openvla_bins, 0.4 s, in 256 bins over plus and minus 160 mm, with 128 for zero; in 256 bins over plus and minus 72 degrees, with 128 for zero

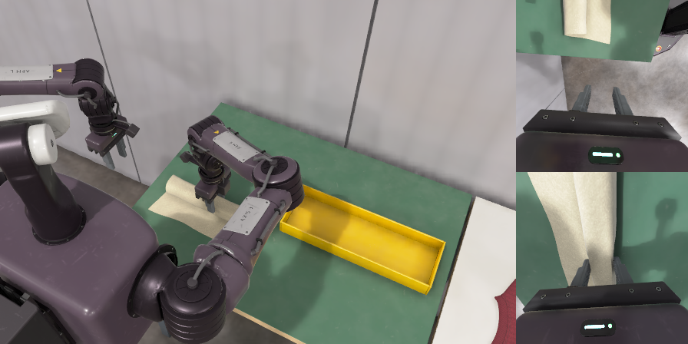R -119 85 1386, 1 62 79, 48 -69 54, 42. L -385 -36 1325, 0 64 77, -48 68 -56, 40. Base. Camera 1162, 0 -64 -77

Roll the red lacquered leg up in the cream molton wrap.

131 121 130 165 143 116 59 128 128 128 128 128 128 92 128 128 128
